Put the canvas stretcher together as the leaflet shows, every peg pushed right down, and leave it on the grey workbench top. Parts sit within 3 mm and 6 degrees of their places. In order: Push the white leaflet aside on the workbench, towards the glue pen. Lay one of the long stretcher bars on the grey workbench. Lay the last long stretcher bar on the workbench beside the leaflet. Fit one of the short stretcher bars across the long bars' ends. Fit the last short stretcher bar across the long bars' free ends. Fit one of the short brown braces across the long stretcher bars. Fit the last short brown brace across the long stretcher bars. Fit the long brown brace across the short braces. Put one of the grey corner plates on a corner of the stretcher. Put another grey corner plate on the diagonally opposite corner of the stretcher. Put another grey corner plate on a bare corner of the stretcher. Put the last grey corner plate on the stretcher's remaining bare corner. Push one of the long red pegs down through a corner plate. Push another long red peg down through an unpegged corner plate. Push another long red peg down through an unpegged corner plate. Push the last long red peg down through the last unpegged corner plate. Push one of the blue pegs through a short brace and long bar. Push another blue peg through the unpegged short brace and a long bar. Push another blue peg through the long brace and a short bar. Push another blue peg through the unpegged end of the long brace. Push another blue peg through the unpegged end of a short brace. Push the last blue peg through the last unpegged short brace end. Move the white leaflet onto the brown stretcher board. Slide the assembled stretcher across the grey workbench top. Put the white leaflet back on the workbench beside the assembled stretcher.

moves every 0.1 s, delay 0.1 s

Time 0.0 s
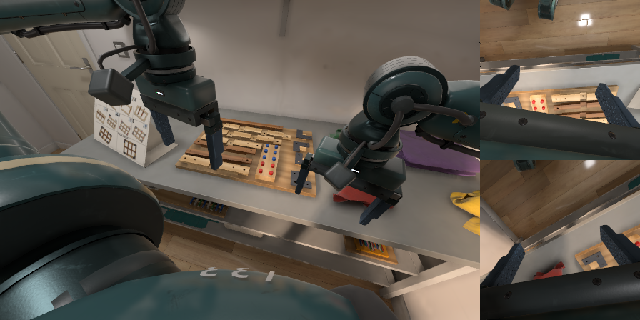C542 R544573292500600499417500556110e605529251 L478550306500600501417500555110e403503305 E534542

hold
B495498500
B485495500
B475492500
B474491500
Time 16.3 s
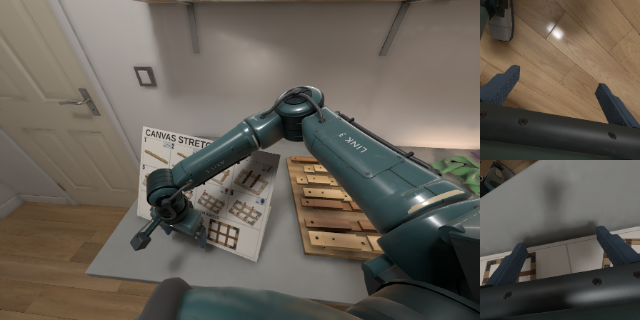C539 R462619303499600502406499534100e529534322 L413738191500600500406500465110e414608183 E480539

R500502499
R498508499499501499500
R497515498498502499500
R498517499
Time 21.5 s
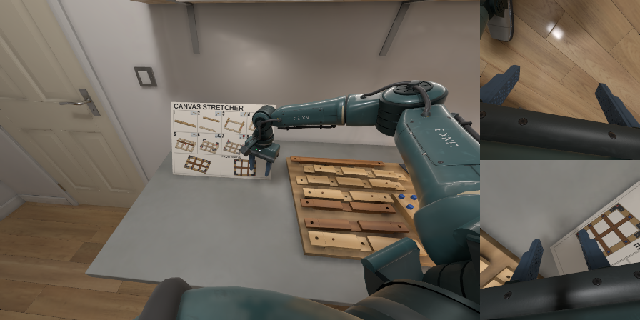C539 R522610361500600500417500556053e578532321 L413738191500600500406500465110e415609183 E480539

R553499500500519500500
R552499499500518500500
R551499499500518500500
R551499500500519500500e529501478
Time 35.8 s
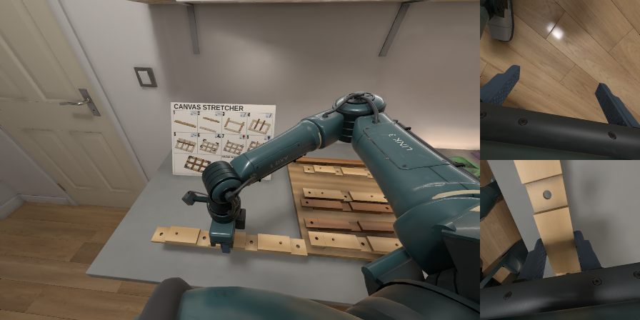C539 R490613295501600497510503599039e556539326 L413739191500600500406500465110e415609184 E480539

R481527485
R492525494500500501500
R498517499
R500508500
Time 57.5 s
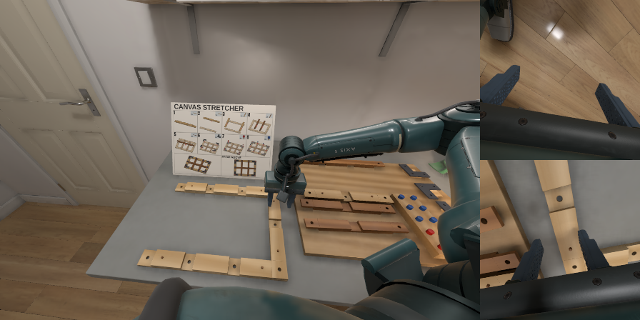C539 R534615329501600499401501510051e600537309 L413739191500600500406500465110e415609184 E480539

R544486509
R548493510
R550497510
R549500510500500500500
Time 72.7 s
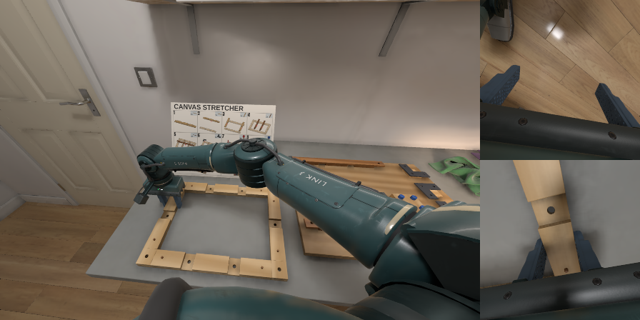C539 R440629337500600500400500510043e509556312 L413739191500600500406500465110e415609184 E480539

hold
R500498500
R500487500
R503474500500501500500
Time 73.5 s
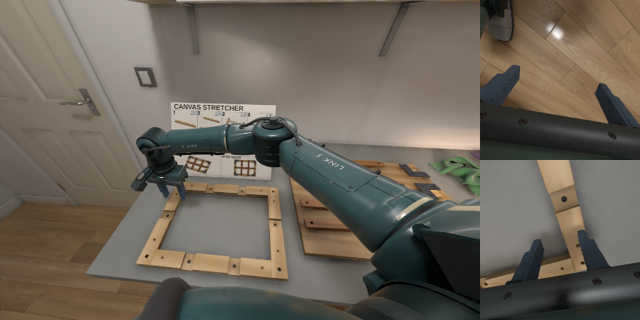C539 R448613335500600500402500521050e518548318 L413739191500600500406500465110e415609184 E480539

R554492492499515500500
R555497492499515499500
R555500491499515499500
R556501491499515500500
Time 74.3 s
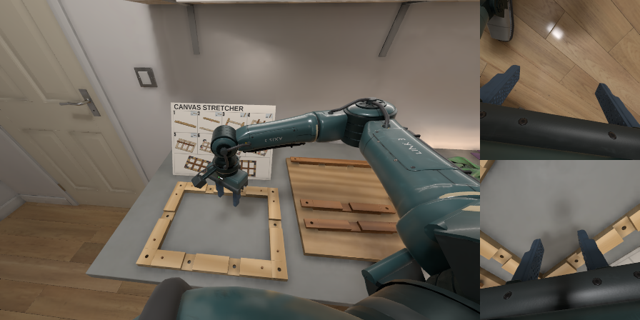C539 R494610328500600500420500561050e565541325 L413739191500600500406500465110e415609184 E480539

R556501492499515499500
R554500492499514499500
R554500492500514499500
R555501492500515500500
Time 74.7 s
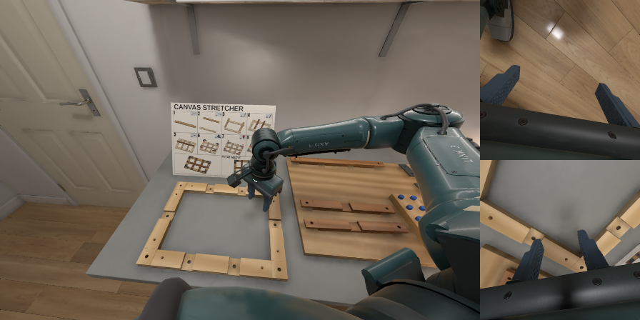C539 R518610324500600499435501576050e588541317 L413739191500600500406500465110e415609184 E480539

R555501491500515500500
R555500492499514499500
R555500492499514499500
R554500492500515499500
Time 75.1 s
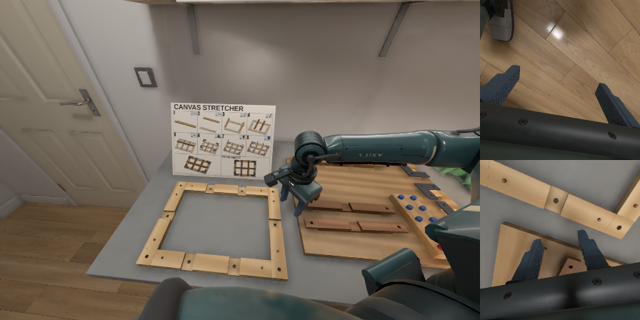C539 R541610321500600499453501589050e609542300 L413739191500600500406500465110e415609184 E480539

R555500492500515499500
R554500492500514500500
R554500492500514500500e521503444
R554500492500515499500e516505445
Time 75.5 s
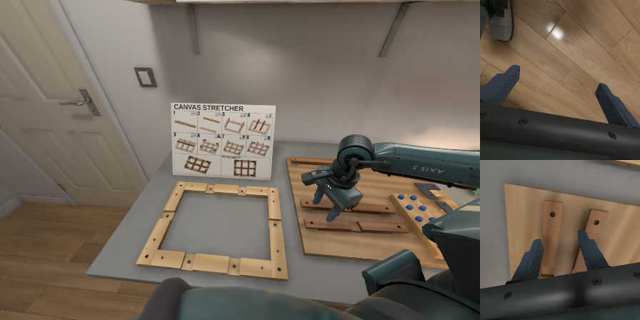C539 R565610317500600499474500597050e624543277 L413739191500600500406500465110e415609184 E480539

R554501492499515499500e512505448
R554502492499514500500e507503452
R551504492500514500500e503502458
R544506493500514499500e501501468
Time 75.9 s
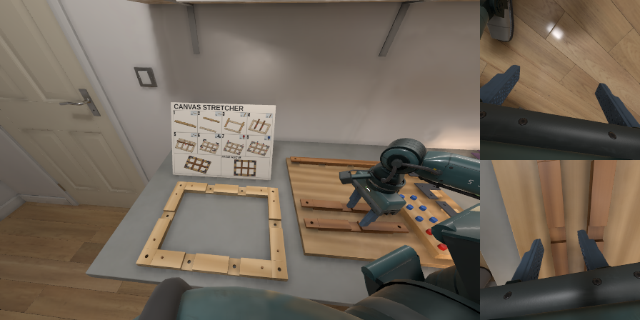C539 R588610313499600499496501600050e629544254 L413739191500600500406500465110e415609184 E480539

R530510495500509499500e500500481
R516514498e500500492
R506510500
hold
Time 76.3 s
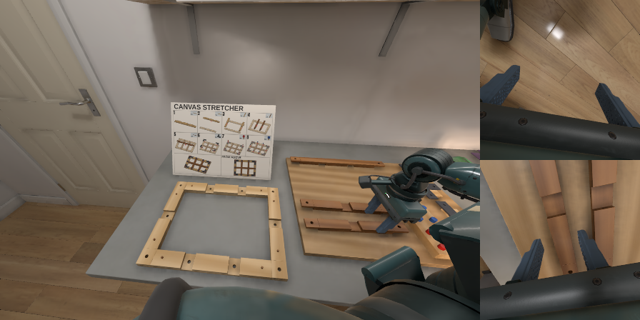C539 R599615311500600499506501600050e629545245 L413739191500600500406500465110e415609184 E480539

R500500500
hold
R500501500500500500495
R500509500
R499517500
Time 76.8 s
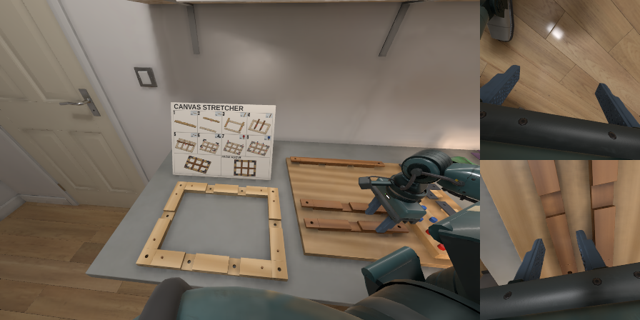C539 R599616312500600499506501600045e629545245 L413739191500600500406500465110e415609184 E480539

R499520500
R500519500
R500512500
hold
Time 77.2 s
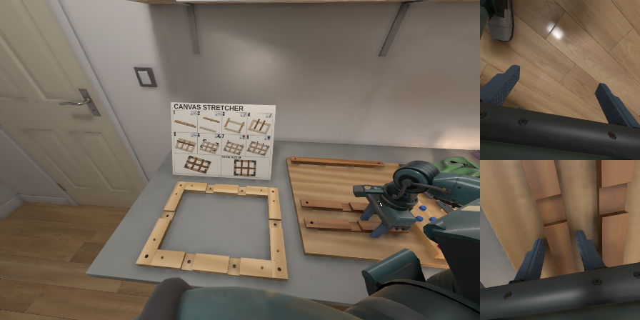C539 R599624311500600499506501600045e629544248 L413739191500600500406500465110e415609184 E480539

hold
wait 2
R500500500500500500460
R500500500500500500460
R500500500500500500460
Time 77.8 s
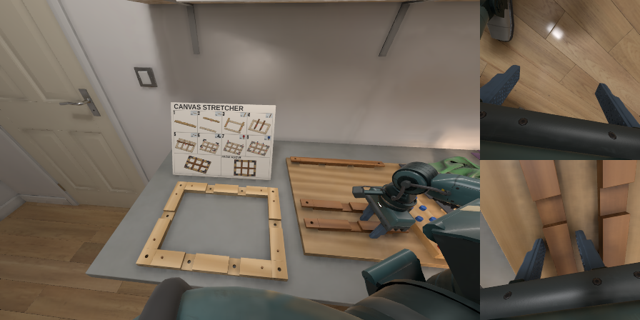C539 R599624312500600499506501600040e629544248 L413739191500600500406500465110e415609184 E480539

hold
hold
hold
R500498500
R500487500
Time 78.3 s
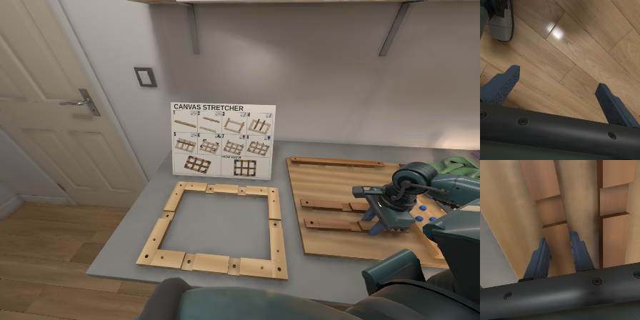C539 R599624312500600499506501600029e629544248 L413739191500600500406500465110e415609184 E480539

R498476500500499500500e500502492
R485474503500492500500e500503502
R470478506500485500500e500502516
R461485508499482500500
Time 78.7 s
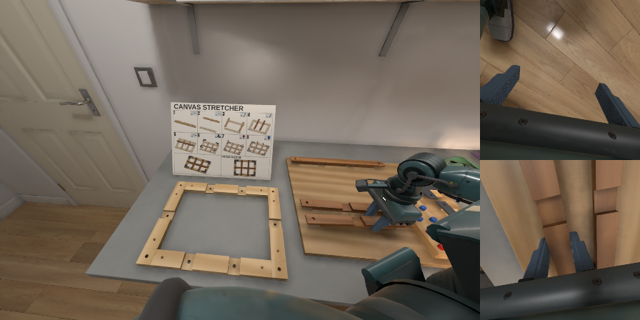C539 R596616312500600499501501600029e629545247 L413739191500600500406500465110e415609184 E480539

R458492508499482501500
R457497508500482501500
R457499508500481501500
R457500508500481501500
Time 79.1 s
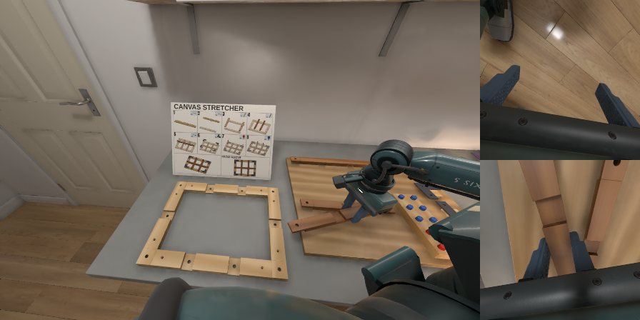C539 R579612315500600499475501597029e628544261 L413739191500600500406500465110e415609184 E480539

R457500507500482501500
R457500507500482501500
R456500508500481501500
R456500508499481501500
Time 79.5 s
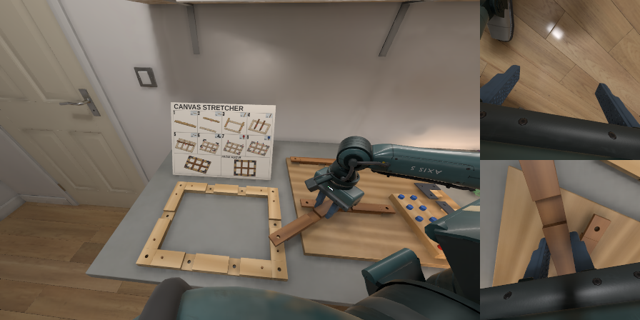C539 R561612319500600498449501586029e623543280 L413739191500600500406500465110e415609184 E480539

R457499508499482501500e473497543
R457499507500482501500e471496540
R457500508500482501500e467495536
R458500508500482501500
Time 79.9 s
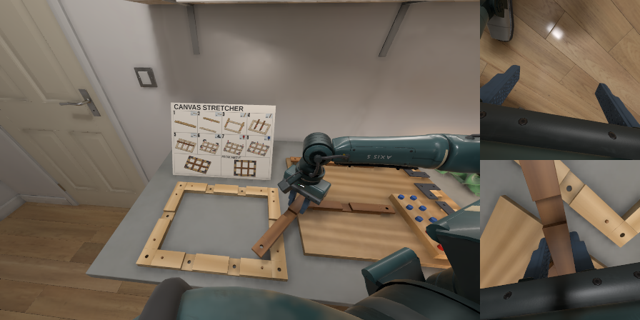C539 R542612322499600497427501568029e611542298 L413739191500600500406500465110e415609184 E480539

R457499508500481501500
R458500507500482501500
R457501507499482500500
R457503507499482500500
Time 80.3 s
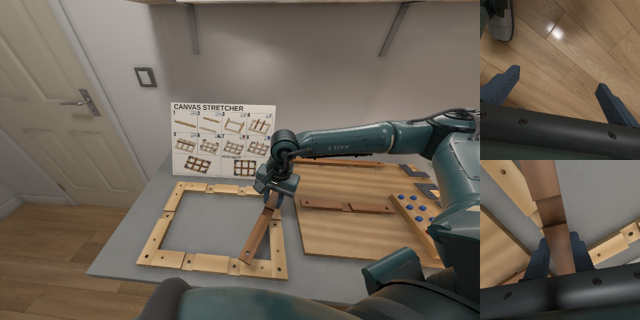C539 R523612326499600497411501546029e596541312 L413739191500600500406500465110e415609184 E480539

R458506508500481501500
R462512507500481501500
R468518505500483501500e465506512
R481521503500490500500
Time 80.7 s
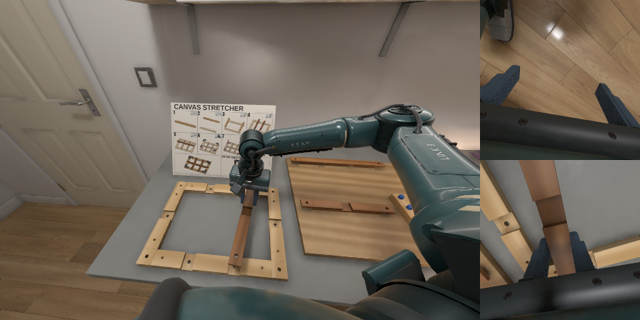C539 R506615329500600496402501519029e578543322 L413739191500600500406500465110e415609184 E480539

R493519502
R500512500
R500504500500500501500
hold
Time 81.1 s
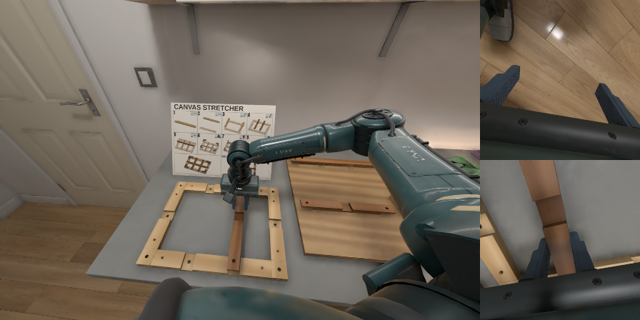C539 R501623330501600496401501510029e572546323 L413739191500600500406500465110e415609184 E480539

hold
R501501500500500498500
R502503500499500496500
R501504500499500495500
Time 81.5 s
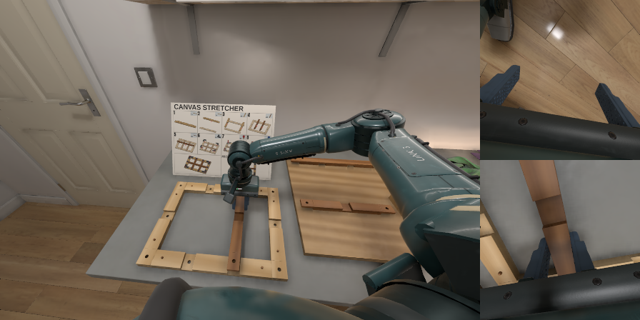C539 R501623330501600496400501510029e571546323 L413739191500600500406500465110e415609184 E480539

R501504500500500495500
R501502501500500496500
R500501502
R500501501502500500500
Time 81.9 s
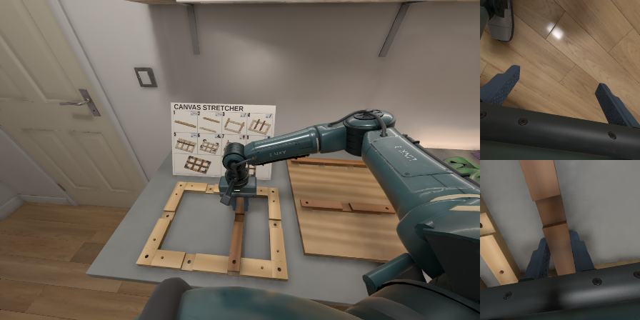C539 R501625330508600495401508510029e568547324 L413739191500600500406500465110e415609184 E480539

R500503500504500500500
R500504500
R500505500
R499503500
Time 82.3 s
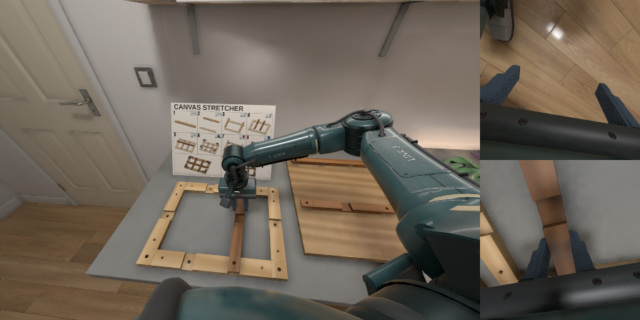C539 R501626331508600498401508510029e567547324 L413739191500600500406500465110e415609184 E480539

hold
R499502500500500502500
R499504500500500504500
R500505500500500505500
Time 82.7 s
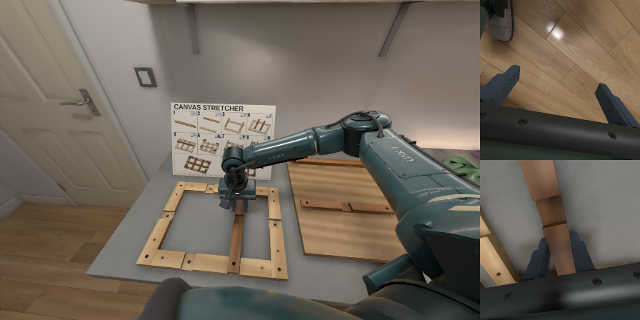C539 R501627331507600499401507510029e568548324 L413739191500600500406500465110e415609184 E480539

R500504500501500505500
R500503500501500504500
hold
R500500500
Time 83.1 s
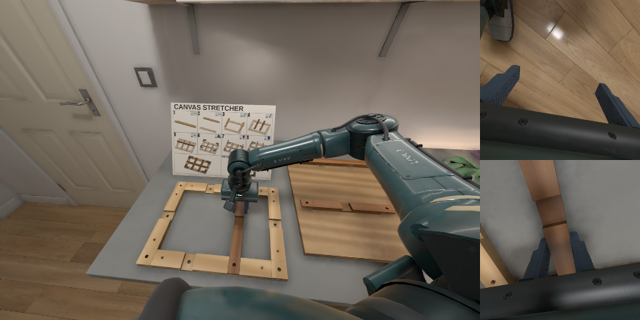C539 R501629331500600500401500510029e571549323 L413739191500600500406500465110e415609184 E480539

hold
R500500499500500500516
hold
R500500500
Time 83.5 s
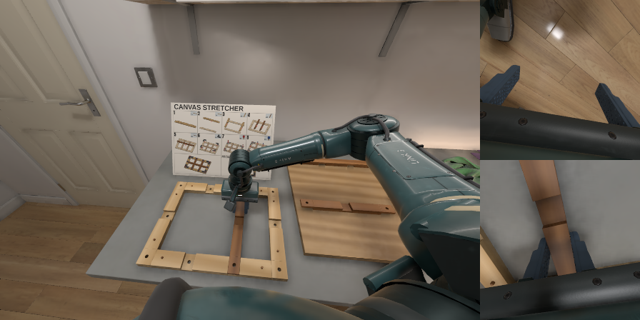C539 R501629330500600500401500510034e571549323 L413739191500600500406500465110e415609184 E480539

hold
R500498500
R500487500
R502475500500501500500
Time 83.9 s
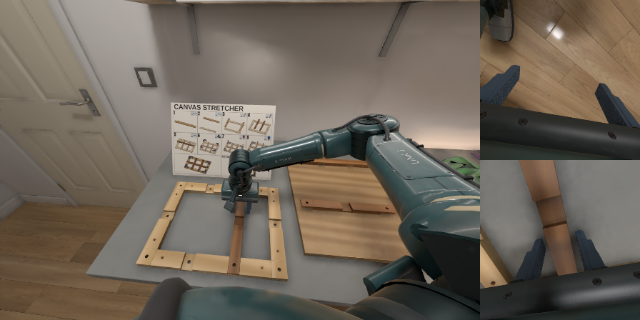C539 R501629330500600499401500510045e571549323 L413739191500600500406500465110e415609184 E480539

R509467500500508500500
R519465500500515499500
R530471500500518500500
R537481500499519500500
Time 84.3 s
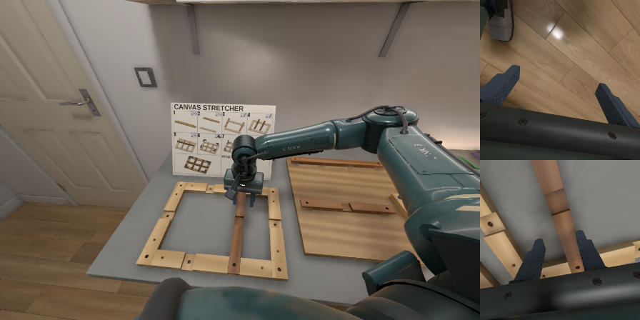C539 R505616330500600500402500521045e577543322 L413739191500600500406500465110e415609184 E480539

R542490500499519500500
R544495500500519499500e539495478
R545499499500519499500e537497476
R544500499500519500500e536500473
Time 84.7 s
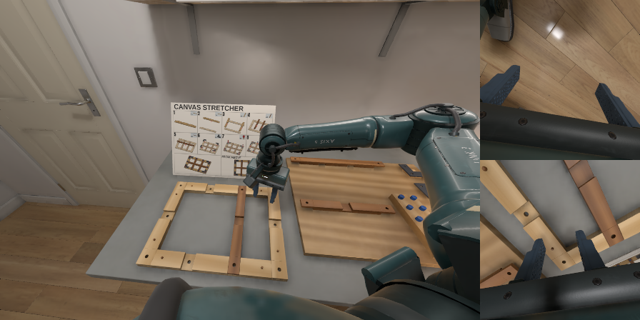C539 R522610330500600499412500548045e594540314 L413739191500600500406500465110e415609184 E480539

R544500500500519500500
R544500500500519500500
R544500500500519499500
R544500500500519499500
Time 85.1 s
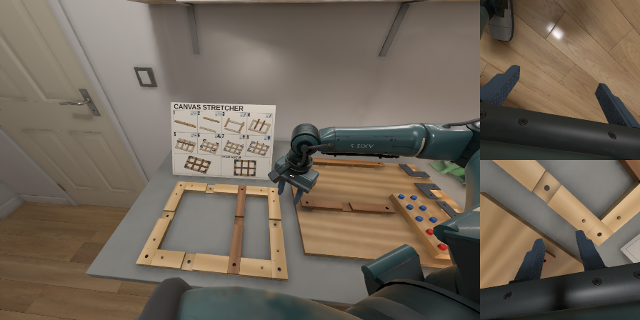C539 R541610330500600500429500571045e609541301 L413739191500600500406500465110e415609184 E480539

R544500500499519500500
R544500499499519500500
R544500499500518499500
R545501500500518499500
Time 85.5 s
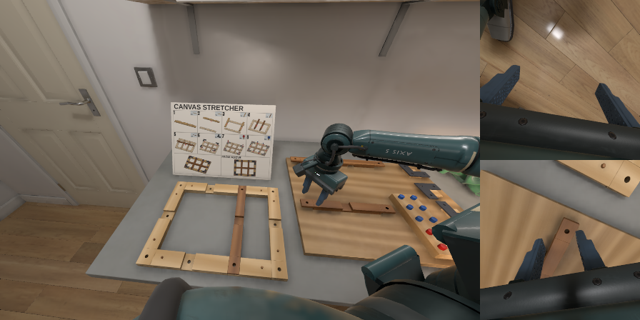C539 R560610329500600499452501588045e620542286 L413739191500600500406500465110e415609184 E480539

R544501500500519500500
R544500499500519500500
R544500499500519499500
R544501500500519499500e506505473
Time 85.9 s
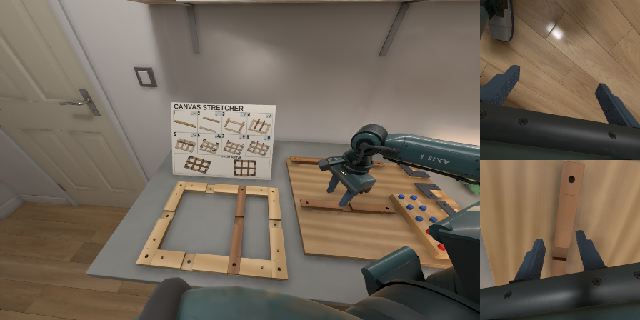C539 R579610329500600499479501598045e626543272 L413739191500600500406500465110e415609184 E480539

R543503500500519500500
R539506500500517500500
R528511499500511499500
R514514500
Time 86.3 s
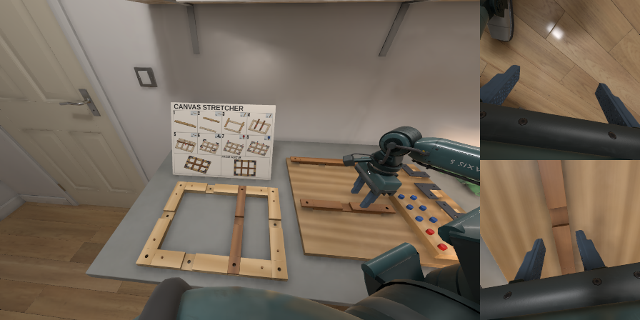C539 R597611329500600499506501600045e628544262 L413739191500600500406500465110e415609184 E480539

R505509500
hold
R500500500
hold
R500502500
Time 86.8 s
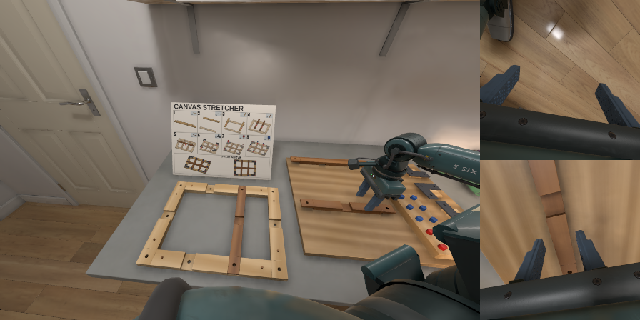C539 R601615329500600499510501600045e628544261 L413739191500600500406500465110e415609184 E480539

R500509500
R500517500
R500520500
R500519500
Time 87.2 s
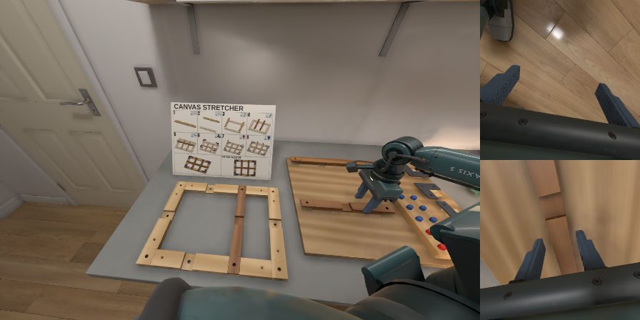C539 R601619329500600499510501600045e628544262 L413739191500600500406500465110e415609184 E480539

R500512500
hold
hold
hold
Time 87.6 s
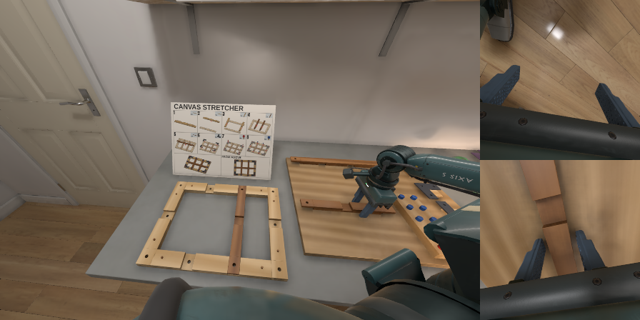C539 R601624329500600499510501600045e628544264 L413739191500600500406500465110e415609184 E480539

hold
R500500500500500500460
R500500500500500500460
R500500500500500500460
R500500500500500500466
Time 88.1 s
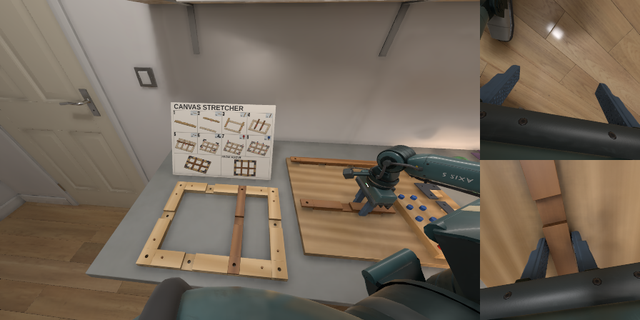C539 R601624329500600499510501600030e628544264 L413739191500600500406500465110e415609184 E480539

hold
hold
R500498500
R500487500
R497476500500499501500
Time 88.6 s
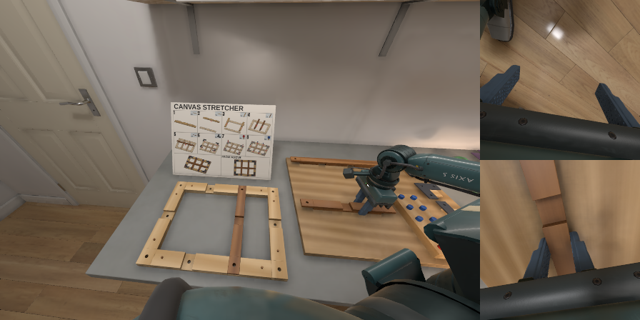C539 R601623328501600499510501600029e628544264 L413739191500600500406500465110e415609184 E480539

R481473501500493501500
R464477501500486500500
R453485502500483500500
R449494501499483501500
